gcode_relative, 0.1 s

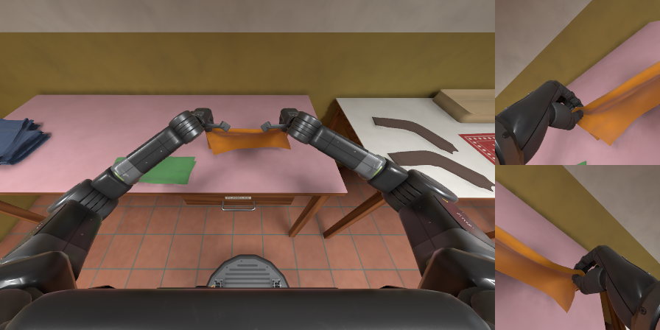R 601 -142 966, 36 0 -93, 93 0 36, 0, tips 15 45 122, 20 56 125, 4 54 124, -13 49 122, -27 52 109. L 602 152 966, 36 0 -93, -93 0 -36, 0, tips 15 -43 122, 21 -56 126, 3 -52 125, -12 -47 122, -28 -49 110. Base. Head 0 52. Camera 77 0 1411, 60 0 -80, 0 -100 0

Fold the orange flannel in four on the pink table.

T1 G91 G1 X-6.4 Y0.0 Z0.9 A0.0 B1.0 C0.2 S0.0
T2 G91 G1 X-6.3 Y0.3 Z1.8 A-0.1 B0.8 C0.0 S0.0
